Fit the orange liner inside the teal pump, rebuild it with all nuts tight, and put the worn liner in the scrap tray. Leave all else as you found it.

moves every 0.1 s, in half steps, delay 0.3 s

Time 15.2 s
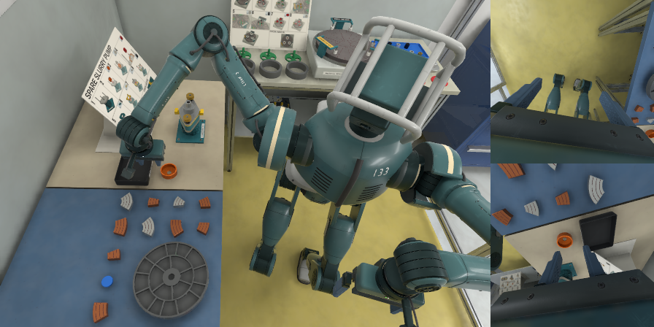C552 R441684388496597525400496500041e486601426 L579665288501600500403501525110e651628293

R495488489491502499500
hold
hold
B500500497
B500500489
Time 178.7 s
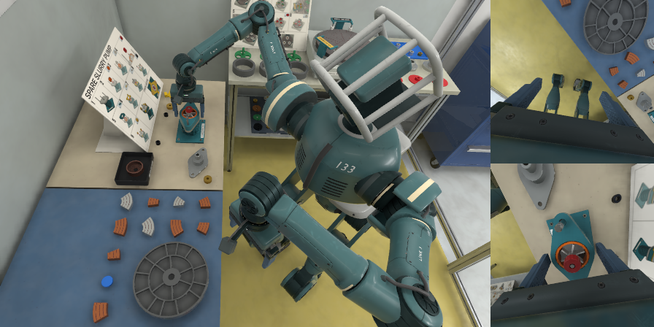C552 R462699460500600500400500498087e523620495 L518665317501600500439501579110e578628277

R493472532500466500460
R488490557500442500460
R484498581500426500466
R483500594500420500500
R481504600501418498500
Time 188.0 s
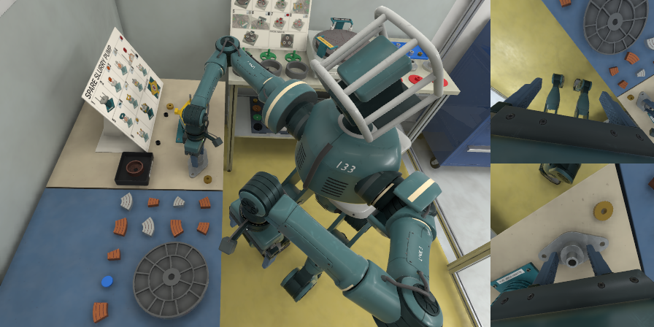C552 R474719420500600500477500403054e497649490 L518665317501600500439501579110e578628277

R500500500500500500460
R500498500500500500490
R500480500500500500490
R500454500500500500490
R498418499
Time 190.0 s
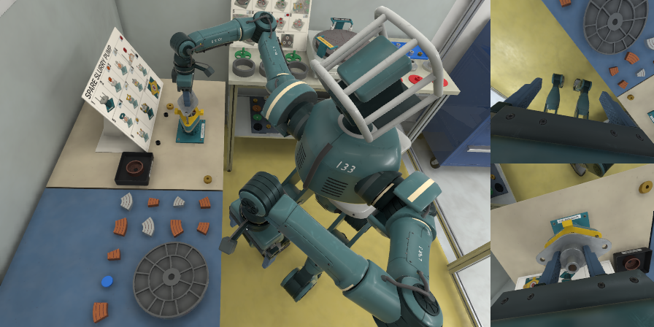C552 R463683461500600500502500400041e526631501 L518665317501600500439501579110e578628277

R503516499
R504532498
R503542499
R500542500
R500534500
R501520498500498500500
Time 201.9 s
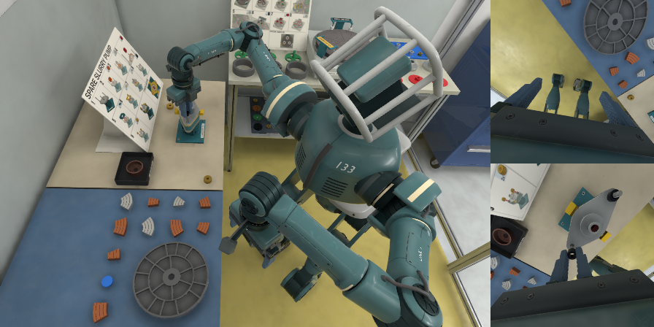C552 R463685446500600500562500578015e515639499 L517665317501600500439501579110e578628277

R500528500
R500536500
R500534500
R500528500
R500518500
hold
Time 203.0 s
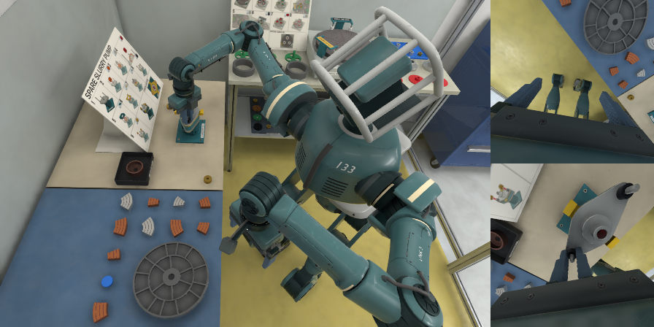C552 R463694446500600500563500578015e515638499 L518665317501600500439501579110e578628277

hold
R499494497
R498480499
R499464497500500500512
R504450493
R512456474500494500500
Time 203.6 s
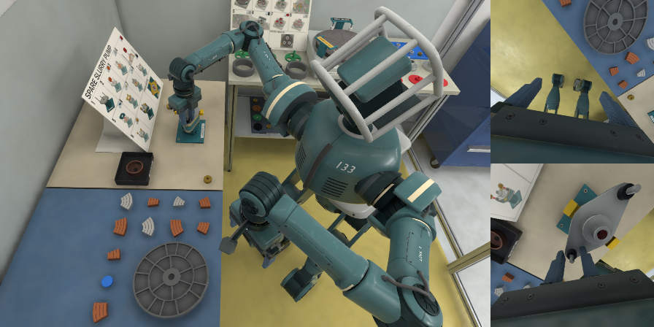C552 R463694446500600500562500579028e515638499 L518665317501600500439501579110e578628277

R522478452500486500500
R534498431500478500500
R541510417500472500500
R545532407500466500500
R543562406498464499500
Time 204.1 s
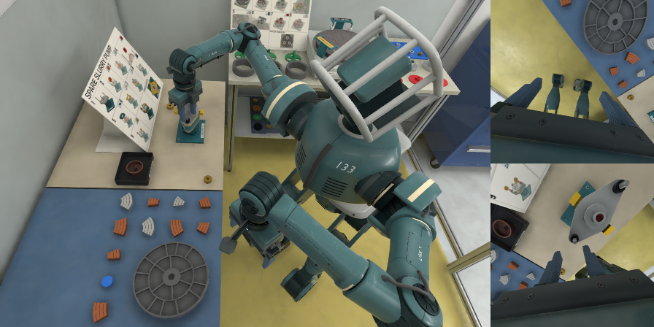C552 R466684440500600500558500582040e512640498 L518665317501600500439501579110e578628277

R543586406498464499500
R545598407498466499500
R541594417498474499500
R532580437500482500500e462562446
R521562461500488500500
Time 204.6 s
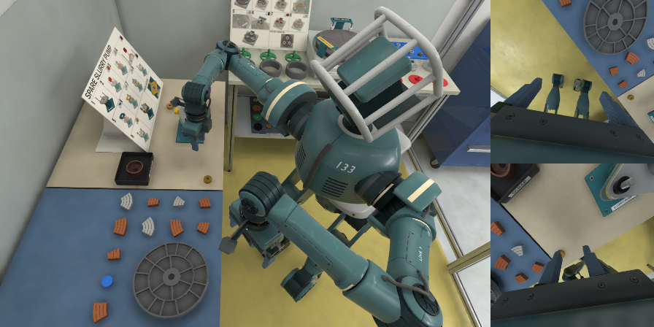C552 R477697416500600500530500595040e494655487 L518665317501600500439501579110e578628277

R509540482
R502522494
hold
hold
hold
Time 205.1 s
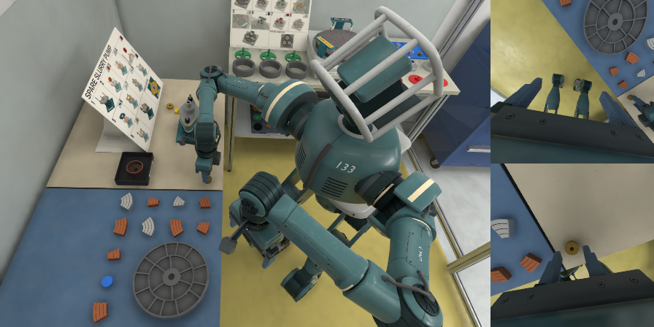C552 R484716401500600501515499599040e484670475 L518665317501600500439501579110e578628277

R502514501
R502526501
R499526502
R499518502500500500460
R500510500
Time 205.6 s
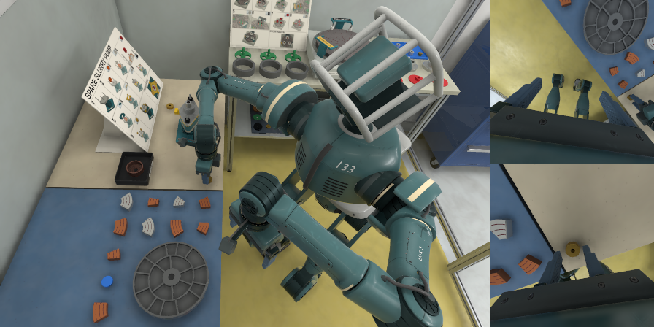C552 R484718401500600500515500599040e485670475 L518665317501600500439501579110e578628277

hold
hold
R500498500
R500484500
R499466502499498502500
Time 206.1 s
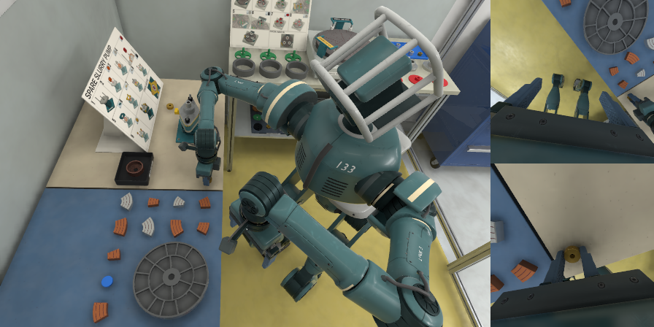C552 R484723401500600500515500599029e485671476 L518665317501600500439501579110e578628277

R492436516499496502500
R482410534500490500500
R470398559501482498500
R459394583501476498500
R456402595500470500500
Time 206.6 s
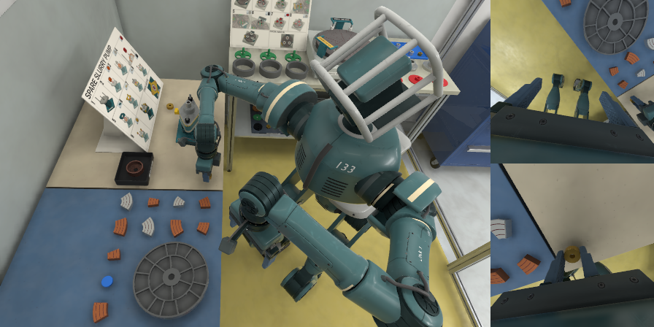C552 R483715403499600500514500599029e485668477 L518665317501600500439501579110e578628277

R453414599502464501500
R451444599502464501500
R452476598501466498500e569456537
R459494586501472498500
R465500570502478501500
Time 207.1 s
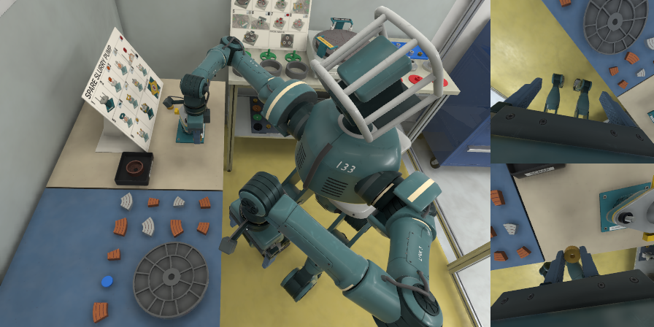C552 R473688424500600500489500599029e501648493 L518665317501600500439501579110e578628277

R477502545502486501500
R490502522
R497502505502498501500
hold
hold
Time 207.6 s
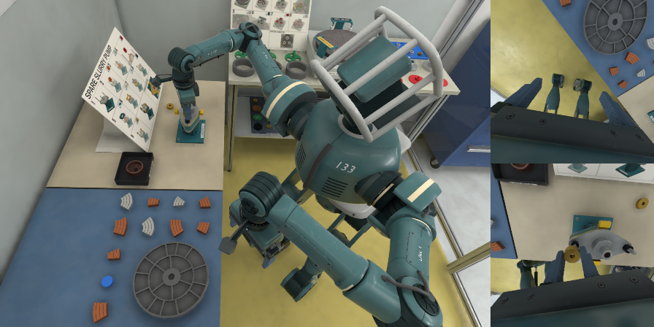C552 R463685445500600500467500594029e514640499 L518665317501600500439501579110e578628277

R500500500
R500502500500496500500
R500514500500472500500
R498524499498450499500
R498524499498462499500
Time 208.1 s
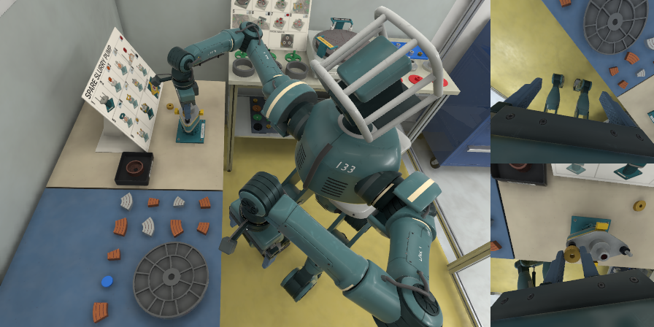C552 R463685446500600500465500594029e514639499 L518665317501600500439501579110e578628277

R501516498
R500508500
hold
hold
R498504499502550501500
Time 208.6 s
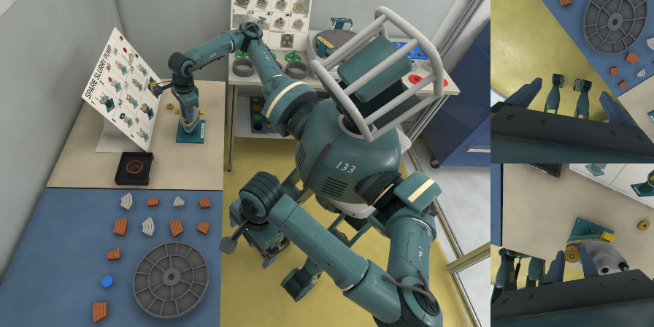C552 R463690446500600500443500582029e515640499 L518665317501600500439501579110e578628277

R498502499502600501500
R499502502500618500500
R499502502500620500500e503494499
R499502502502620501500
R500502500502620501500
R500502500502620501500
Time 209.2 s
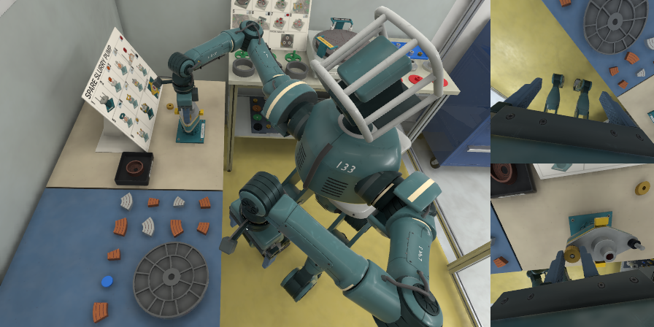C552 R463690446500600500497500600029e515638499 L518665317501600500439501579110e578628277

R500502500502620501500
R500502500500618500500
R500502500500618500500e501492498
R500502500501620498500
R500502500500618500500
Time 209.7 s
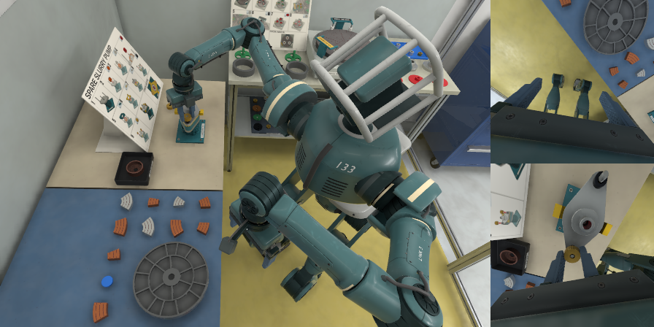C552 R463690446500600500588500547029e516635499 L518665317501600500439501579110e578628277

R500502500500620500500
R500502500501620498500
R500502500501620498500
R500502500500618500500
R500504500500616500500
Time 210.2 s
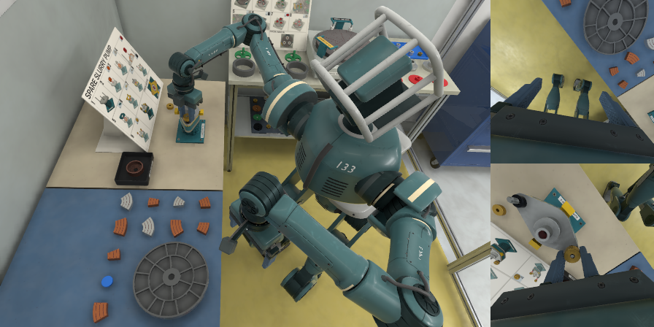C552 R463690446500600500581500442029e517631498 L518665317501600500439501579110e578628277

R500504500501618498500e502484494
R500504500501620498500
R500504500501618498500
R500504500503618499500
R500504500503618499500
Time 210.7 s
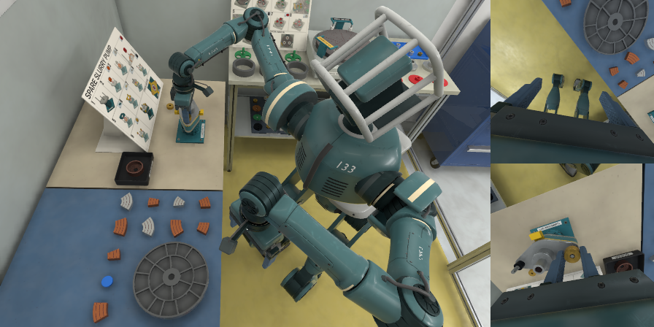C552 R463690446500600500484500401029e518626496 L518665317501600500439501579110e578628277

R500504500501618498500
R500504500501618498500
R502504501501618498500e502468479
R501504503501612498500
R502504501501568498500
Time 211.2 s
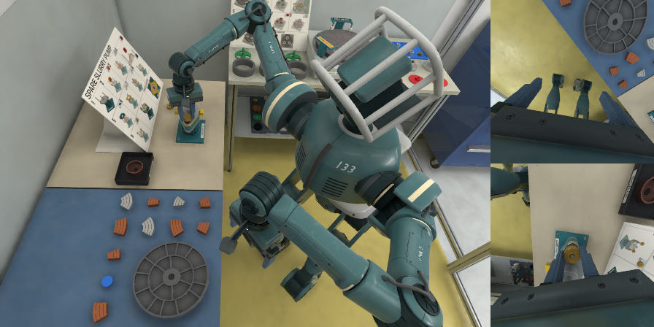C552 R463690445499600500404499471029e519618492 L518665317501600500439501579110e578628277

R502504501501526498500
hold
hold
R500504500501498498510
R500502500499490497509
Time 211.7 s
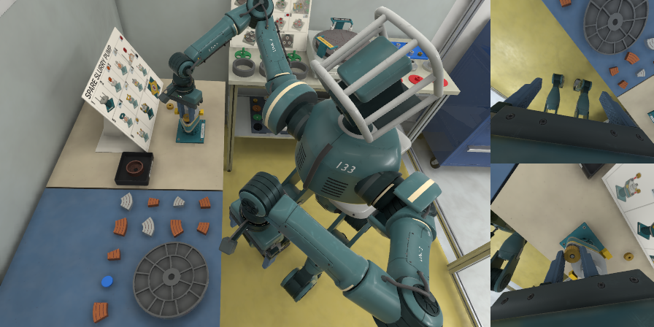C552 R463690445499600500410499544029e520611488 L518665317501600500439501579110e578628277

R498500499498450499500
R500498500500408500500
R500500500500388500500
R500500500500386500500
R500500500500384500500
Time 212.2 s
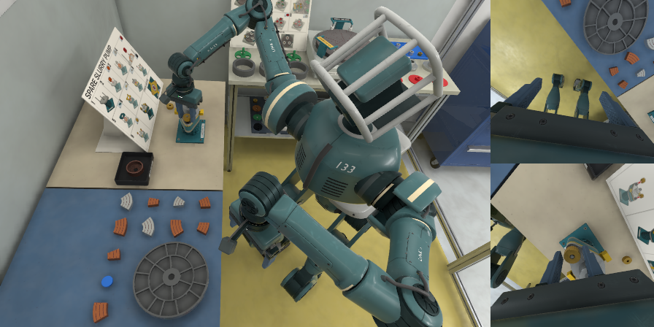C552 R463690445500600500404500530038e519613489 L518665317501600500439501579110e578628277

R500500500500384500500e495538518
R498500499497382501500
R498500499498384499500
R500500500500386500500
R500500500500386500500
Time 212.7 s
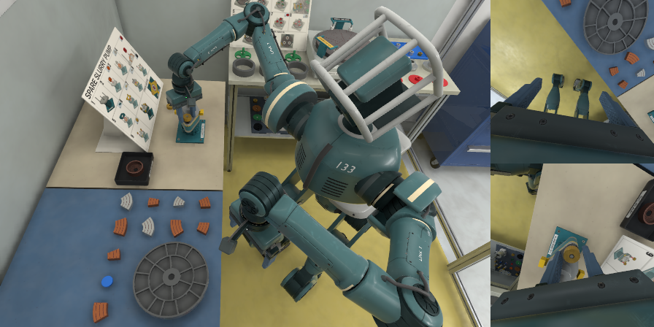C552 R463690445500600500428500430038e518622494 L518665317501600500439501579110e578628277

R500500500500384500500
R500500500500384500500
R500500500498384499500
R500500500498384499500
R500500500499386502500
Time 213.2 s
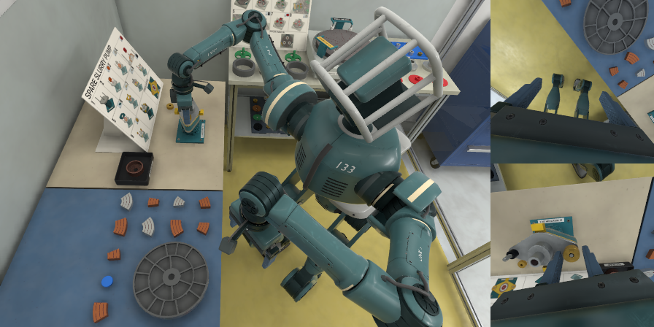C552 R463690445500600500528500404038e516629497 L518665317501600500439501579110e578628277

R500500500499384502500
R500500500500382500500e496524507
R500500500501382498500
R500500500500384500500
R500500500498386499500
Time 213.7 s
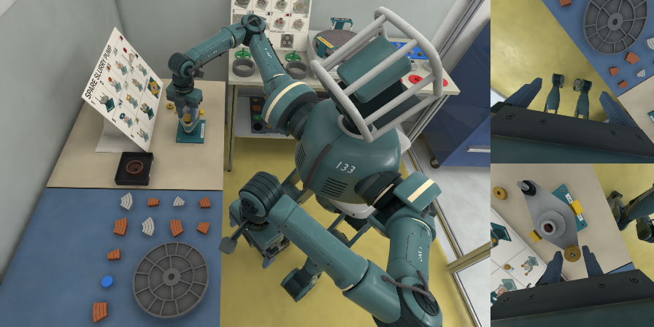C552 R463690445500600500598500480038e516633498 L518665317501600500439501579110e578628277

R500500500500386500500
R500500500500392500462
R500500500500432500500
R500500500500474500500
R498500496500496500500
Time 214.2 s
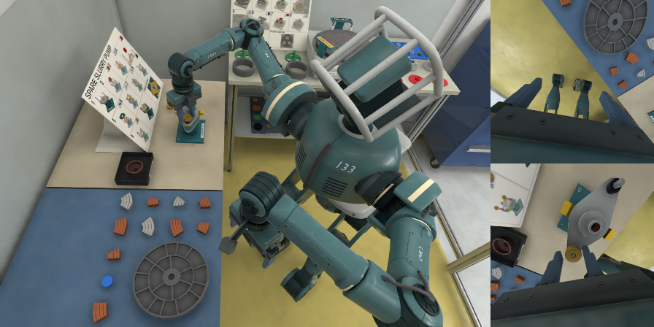C552 R463690445500600500563500577038e515637499 L518665317501600500439501579110e578628277

R498500496500510500500
R498500496500552500500
R498500496500596500500
R498500496500616500500e499492497
R498500496500622500500
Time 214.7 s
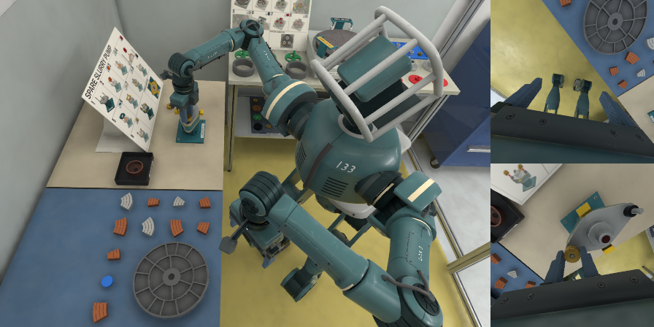C552 R463690446500600500539500592029e515637499 L518665317501600500439501579110e578628277

R498500496502622501500
R498500496502624501500
R498500496500622500500e501490498
R498500496499624502500
R498500496499622502500
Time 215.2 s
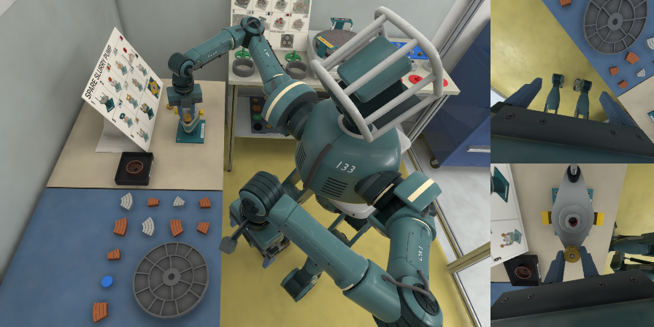C552 R463690446500600500599500516029e516634498 L518665317501600500439501579110e578628277

R498502496501622503500
R498502496502624501500
R498502496502624501500e501486496
R498502496502622501500
R499502497502622501500
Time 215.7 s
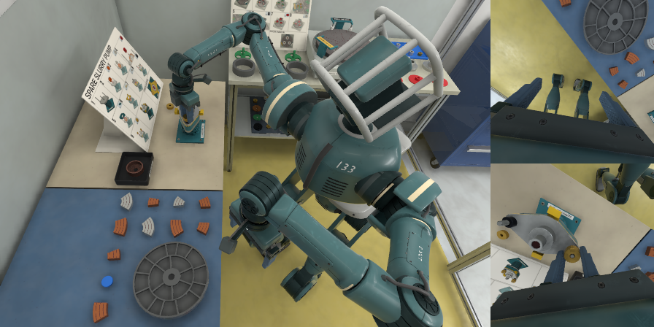C552 R463690446501600500558500419029e516630497 L518665317501600500439501579110e578628277

R499502497502624501500
R499502497502622501500
R499502497502622501500
R499502497500622500500
R499502497500624500500
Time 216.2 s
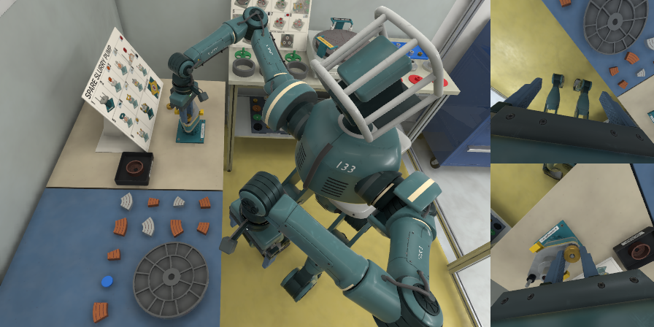C552 R463690446500600500451500413028e518624495 L518665317501600500439501579110e578628277

R499502497500622500500
R498502499501622498500e502466479
R498502499501614498500
R498502499500572500500
R498502499500526500500
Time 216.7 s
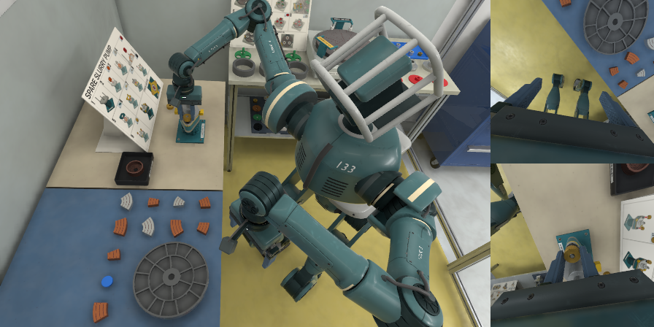C552 R463690445500600500400500507028e519615491 L518665317501600500439501579110e578628277

hold
hold
R498502499500500500510
R498502499500500500509
hold
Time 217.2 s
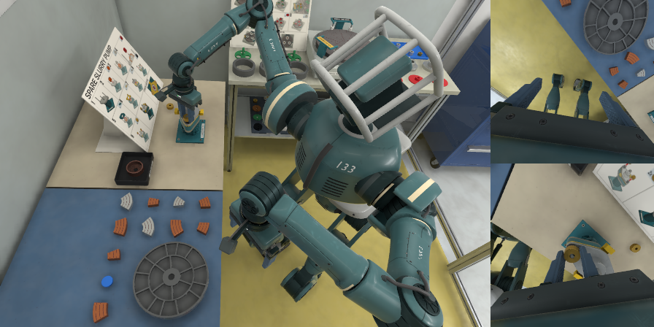C552 R463690445500600500418500558028e519610487 L518665317501600500439501579110e578628277

hold
R500498500500492500500
R500500500500450500500
R500500500500404500500
R500500500498384499500
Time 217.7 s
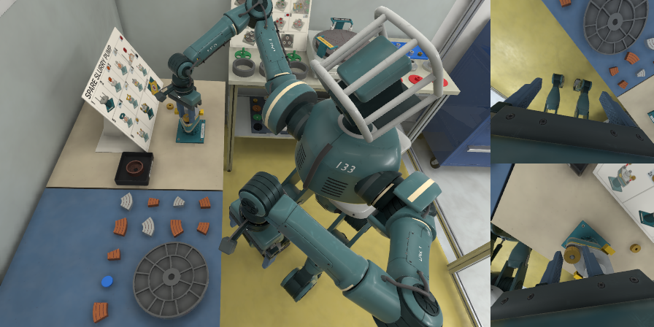C552 R463690445500600500418500558037e519610487 L518665317501600500439501579110e578628277

R500500500498380499500
R500500500499378502500e496540521
R500500500499380502500
R500500500500382500500
R500500500500380500500
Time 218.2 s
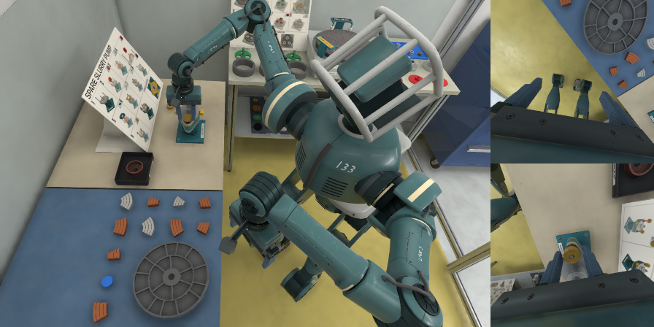C552 R463690445500600500402500480037e518618492 L518665317501600500439501579110e578628277

R498500499500380500500
R500500500500380500500
R500500500500382500500
R501500498500380500500e494528508
R500500500500380500500
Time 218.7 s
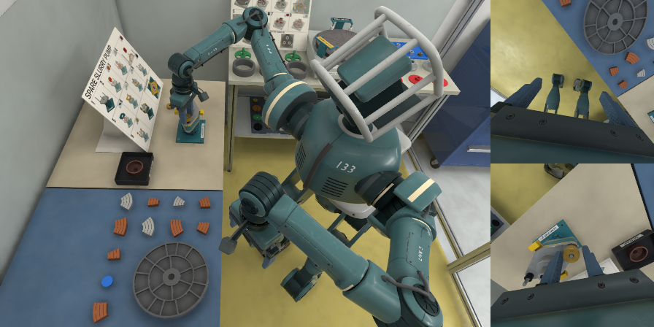C552 R463690445500600500476500403037e517626496 L518665317501600500439501579110e578628277

R500500500498378499500
R500500500498382499500
R500500500500380500500
R500500500500380500500
R500500500500380500500
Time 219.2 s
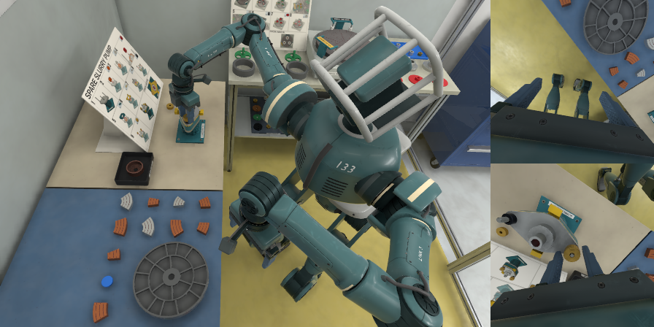C552 R463690445500600500577500436037e516632498 L518665317501600500439501579110e578628277

R500500500500378500500
R500500500500380500500e496516502
R498500499498380499500
R500500500498390499462
R500500500500430500500
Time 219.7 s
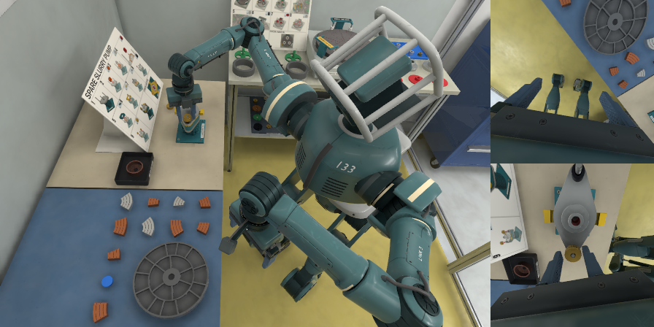C552 R463690445500600500591500541037e515635498 L518665317501600500439501579110e578628277

R500500500502474501500
hold
hold
hold
hold
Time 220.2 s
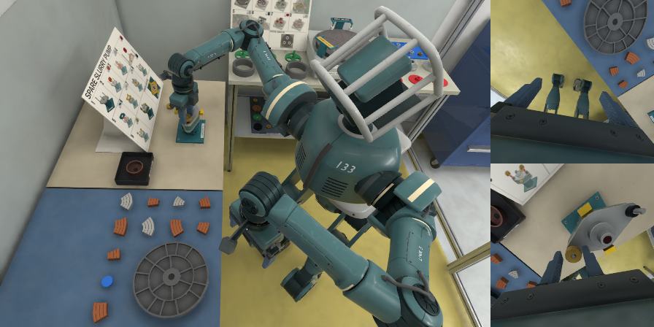C552 R463690445500600500537500593037e515637499 L518665317501600500439501579110e578628277

hold
R498500496498508499500
R498500496498550499500
R498500496499596502500
R498500496501618503500e501494498
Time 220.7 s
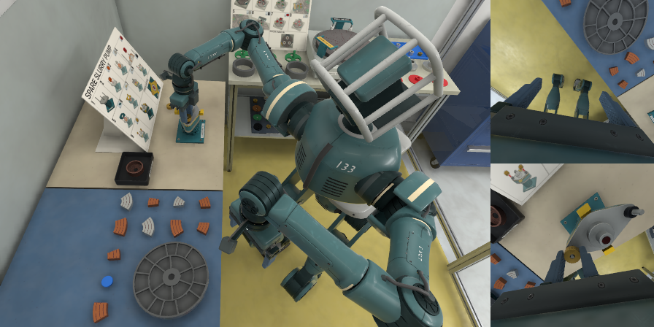C552 R463690446500600501537499593028e515637499 L518665317501600500439501579110e578628277

R499500494500622500500
R499500494500622500500
R499500494500622500500
R498500496499622502500
R498500496499622502500e503492499
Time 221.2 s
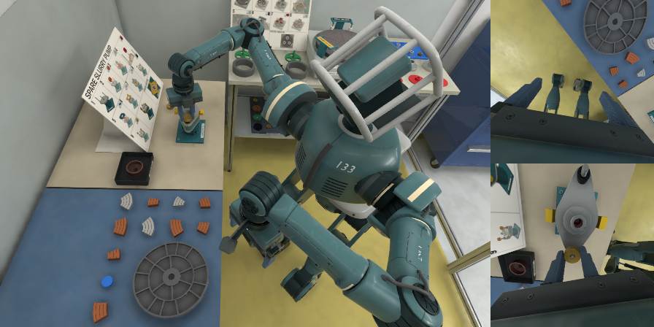C552 R463690446500600500596500527028e515636499 L518665318501600500439501579110e578628277

R496500495499620502500
R496500495499620502500
R496500495501622503500
R496500495502624501500
R497500498502622501500
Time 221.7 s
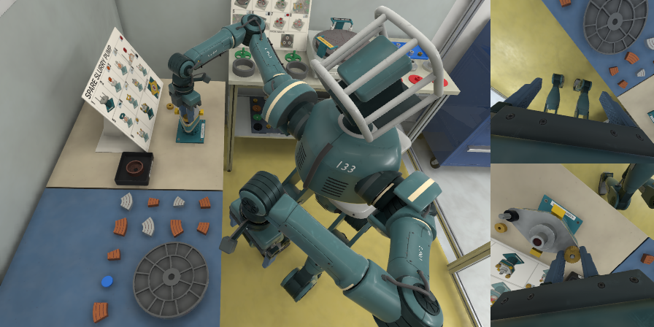C552 R463690446501600500567500425028e516632498 L518665318501600500439501579110e578628277

R497500498501622503500
R497502498501622503500
R497502498502622501500
R497502498502622501500
R497502498502622501500
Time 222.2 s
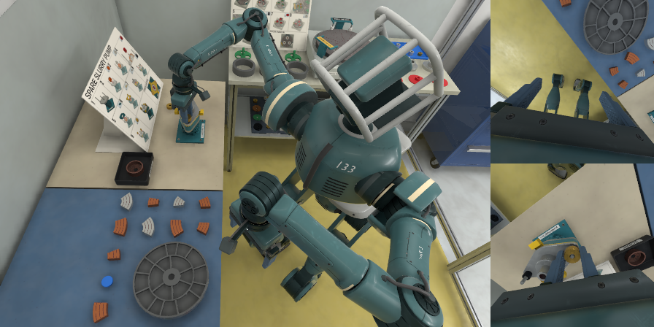C552 R463690446500600500461500408028e517626496 L518665317501600500439501579110e578628277

R498502499503622499500
R498502499501622498500e502470482
R498502499500620500500
R498502499500614500500
R498502499501572498500
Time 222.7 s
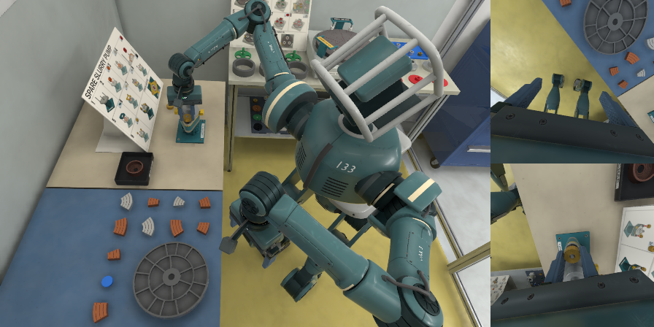C552 R463690445500600500400500495028e518618492 L518665317501600500439501579110e578628277

hold
R500502500500504500500
hold
hold
R500502500500498500510
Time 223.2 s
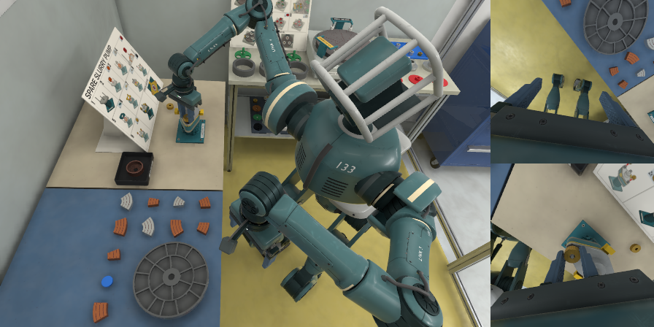C552 R463690445500600500418500558028e519611488 L518665317501600500439501579110e578628277

hold
hold
hold
R500498500500492500500
R500498500500452500500
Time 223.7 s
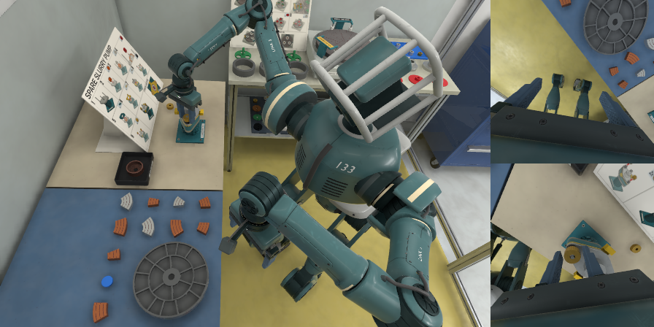C552 R463691445500600500418500557038e519611488 L518665317501600500439501579110e578628277

R498500499497410501500
R500502500498388499500e494542527
R499500502500386500500
R498500499500384500500
R500500500500386500500
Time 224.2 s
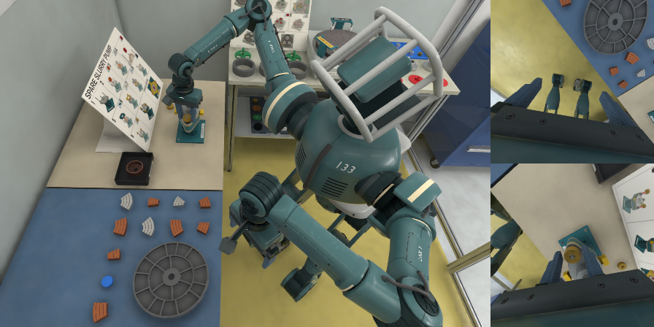C552 R463691445500600499401500516038e519614490 L518665317501600500439501579110e578628277

R500500500499384502500
R500500500499384502500
R501500498500386500500e495530511
R500500500500386500500
R500500500500384500500
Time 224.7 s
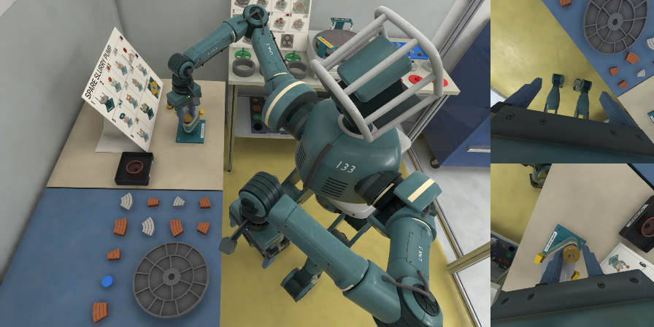C552 R463691445500600500440500420038e518623495 L518665317501600500439501579110e578628277

R500500500500384500500
R500500500500386500500
R498500499498384499500
R500500500500384500500
R500500500500386500500
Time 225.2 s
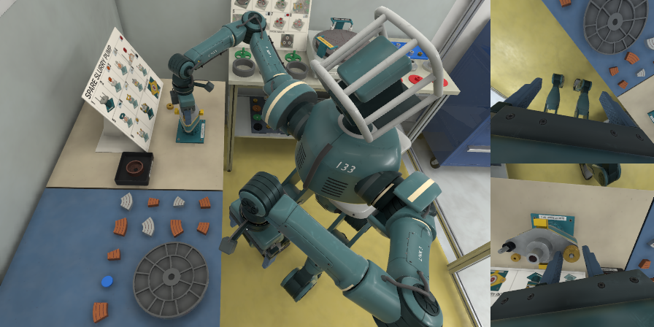C552 R463691445500600500542500409038e517629497 L518665317501600500439501579110e578628277

R500500500500386500500e495520504
R500500500500384500500
R500500500500384500500
R500500500500384500500
R500500500500384500500
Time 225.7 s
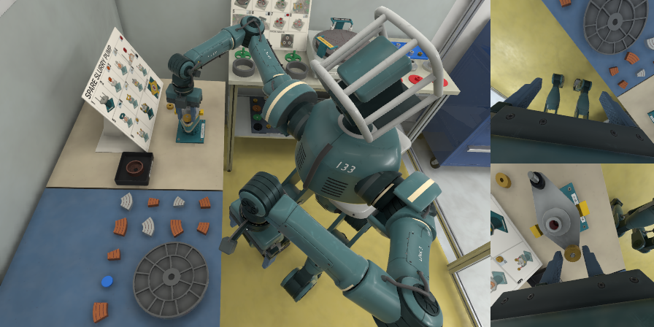C552 R463691445500600500600500494038e516634498 L518665317501600500439501579110e578628277

R500500500501386498500
R500500500501384498500
R500500500498394499462e496518502
R500500500498432499500
hold
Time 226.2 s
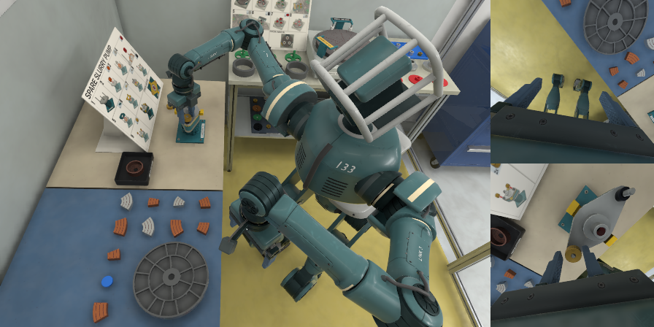C552 R463691445500600500552500586038e515637499 L518665317501600500439501579110e578628277

hold
R499500497500508500500
R499500497500550500500
R499500497502596501500
R498500496502618501500
